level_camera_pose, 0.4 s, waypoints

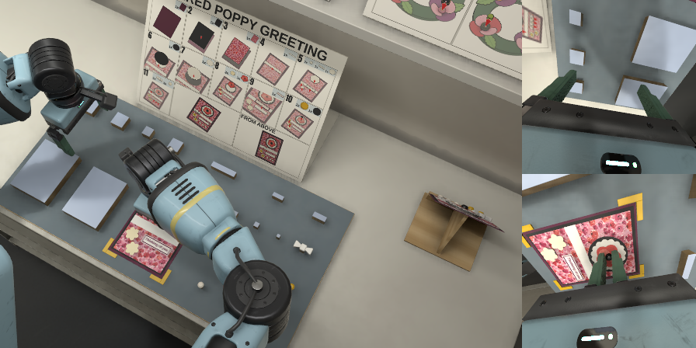R -185 1079 417, 0 100 0, 47 0 88, 12. L -354 1007 569, 0 100 0, -48 0 -88, 110. Base. Camera 1107, 0 91 42, 100 0 0
R454770354500600500547500588012 L412752392500600500452500412110 B500500500

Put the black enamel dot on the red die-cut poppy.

R454770354500600500548500588027
